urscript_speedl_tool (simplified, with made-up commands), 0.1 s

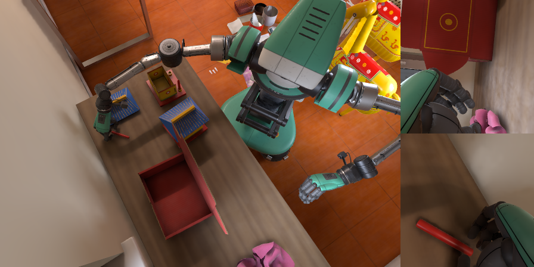R -402 1129 417, 10 99 -2, -33 1 -94, 13, tips 18 27 107, 17 67 108, 6 44 74, -10 40 66, -21 39 59. L 402 980 106, -32 71 -63, 95 23 -23, 21, tips 15 -29 124, 21 -65 126, 4 -65 125, -13 -65 122, -28 -67 109. Base. Camera 1135, 0 94 34, 100 0 0

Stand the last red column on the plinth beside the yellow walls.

right: speedl(in_tool([-0.001, -0.002, 0.017, 0.00, 0.00, 0.00]), a=5)
right: rq_move(221)
right: set_thumb([0.000, 0.000, 0.000])
right: set_index([0.000, 0.000, 0.000])
right: set_middle([0.000, 0.000, 0.000])
right: set_ring([0.000, 0.000, 0.000])
right: set_little([0.000, 0.000, 0.000])
left: speedl(in_tool([0.000, 0.000, 0.000, 0.00, 0.00, 0.00]), a=5)
left: rq_move(200)
left: set_thumb([0.000, 0.000, 0.000])
left: set_index([0.000, 0.000, 0.000])
left: set_middle([0.000, 0.000, 0.000])
left: set_ring([0.000, 0.000, 0.000])
left: set_little([0.000, 0.000, 0.000])
set_base([0.000, 0.000, 0.00])
